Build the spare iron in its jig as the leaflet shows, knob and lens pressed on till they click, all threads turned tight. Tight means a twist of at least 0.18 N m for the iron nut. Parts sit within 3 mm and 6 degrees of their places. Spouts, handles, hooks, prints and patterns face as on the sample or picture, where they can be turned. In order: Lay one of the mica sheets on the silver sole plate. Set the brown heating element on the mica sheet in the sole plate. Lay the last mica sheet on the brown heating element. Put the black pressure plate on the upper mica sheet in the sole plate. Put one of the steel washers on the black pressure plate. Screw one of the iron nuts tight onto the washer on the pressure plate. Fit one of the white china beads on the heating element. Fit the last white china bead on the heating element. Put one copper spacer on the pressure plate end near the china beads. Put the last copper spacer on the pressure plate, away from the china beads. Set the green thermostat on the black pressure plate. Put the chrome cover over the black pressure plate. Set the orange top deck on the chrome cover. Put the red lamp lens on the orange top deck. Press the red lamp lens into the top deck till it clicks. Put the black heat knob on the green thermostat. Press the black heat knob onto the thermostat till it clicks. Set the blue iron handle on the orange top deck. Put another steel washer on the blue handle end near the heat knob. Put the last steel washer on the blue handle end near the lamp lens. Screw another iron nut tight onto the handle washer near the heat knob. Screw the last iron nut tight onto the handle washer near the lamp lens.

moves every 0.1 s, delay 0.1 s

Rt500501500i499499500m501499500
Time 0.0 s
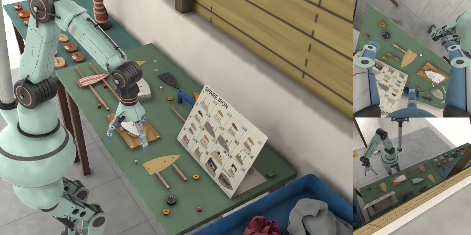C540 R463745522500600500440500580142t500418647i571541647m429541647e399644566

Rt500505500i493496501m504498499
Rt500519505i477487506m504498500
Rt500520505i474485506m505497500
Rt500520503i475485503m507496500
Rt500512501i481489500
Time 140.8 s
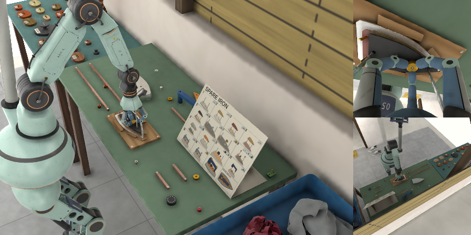C540 R453803608503600494529493404020t500483631i516508631m484510631e421660597

R500500500502534498500
Rt500508495i488494492m511493493
Rt500507495i489495493m510494494
Rm509494494
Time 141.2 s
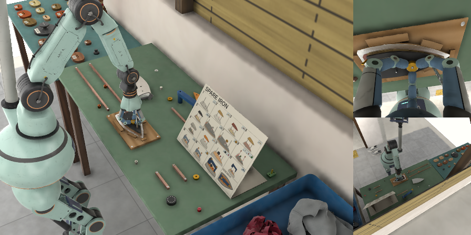C540 R453803608502600495488495401020t500483632i516508631m485510631e421660597

Rt500505497i492497495m507496496
Rt500502499i497499499m503498499
R500500500500495500500t500499500i501500500m499500500
R500500500499474501500t500498500i502501500m498501500
R500500500499453502500
R500500500499444503500
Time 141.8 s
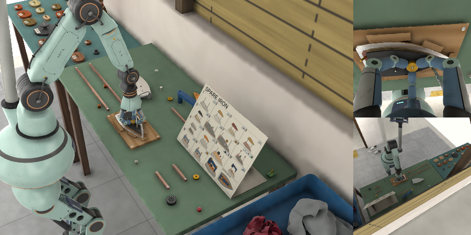C540 R453803608503600494505494400022t500481632i517509632m483510631e421660597

R500500500498443503500
R500500500498443503500m501500500
R500501500498447504500t500499500i499500500
R500501500499466502500
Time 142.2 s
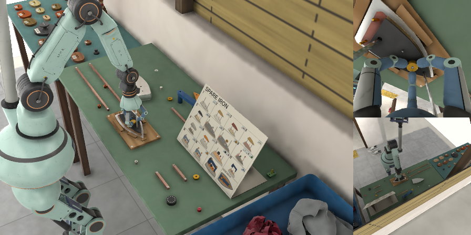C540 R453803608503600494578494438024t500481632i518509631m483511631e421660597

R500500500500488501500
hold
hold
R500501500500501500500t500503501i497499501m502498502
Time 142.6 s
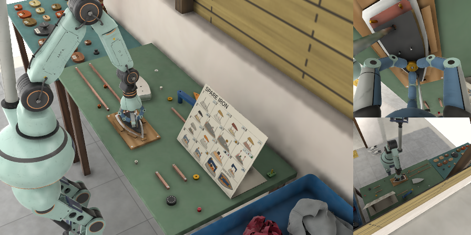C540 R453803608503600495593496464024t500480632i518509631m483511631e421660596

R500501500500506500500
R500500500501525499500t500501500i499500500m500499500
R500500500502546497500t500504497i493497495m506496495
R500501500502556497500t500509493i487493490m513492489
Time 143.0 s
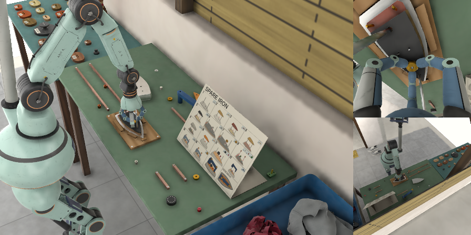C540 R453803608502600495586495449022t500482633i517509633m483510633e421660596

R500501500501558497500t500511492i484492488m515491488
R500500500501558497500
R500500500503554497500t500508495i487494491m513492491
R500500500502534498500t500507496i488495492m511493493
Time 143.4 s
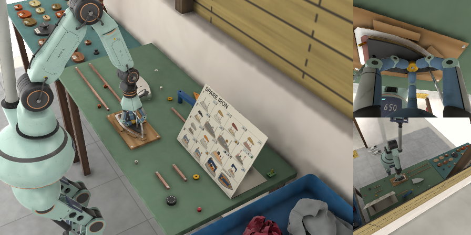C540 R453803608502600494518494402020t500483631i516508631m485510631e421660597

R500500500t500508495i486494491m512493492
R500500500500502500500t500507496i488495492m510493493
Rt500506496i489496493m509494494
hold
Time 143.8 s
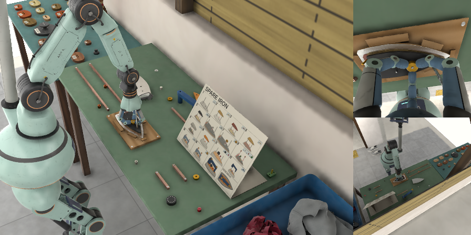C540 R453803608502600495488495401020t500483631i516508631m485510631e421660596

Rt500505497i491497495m507496496
R500500500500499500500t500502499i497499499m503498499
R500500500500494500500t500499500i501500500m499500500
R500500500499474501500t500498500i502501500m498501500
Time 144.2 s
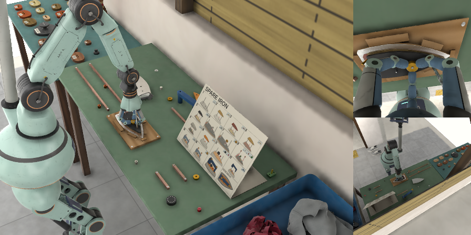C540 R453803608502600495489495401020t500483632i516508632m484510631e421660596

R500500500499454502500
R500500500498445503500
R500500500498443503500
R500500500499442503500m501500500
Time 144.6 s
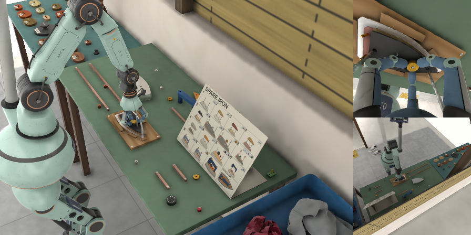C540 R453803608503600494554493416024t500481632i518509632m482510631e421660597

R500501500499445503500t500499500
R500500500499466502500
R500500500499488501500
hold
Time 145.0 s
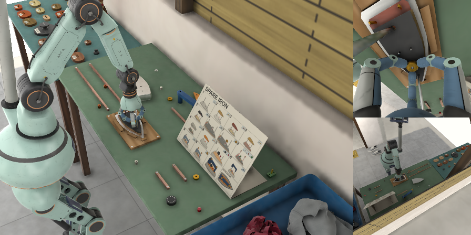C540 R453803608503600495593495464024t500480631i518509632m483510631e421660597

hold
R500500500501501500500t500503501i496499501m503498501
R500500500501506500500t500505498i493497496m506496497
R500500500501526499500t500513493i483492488m516490489
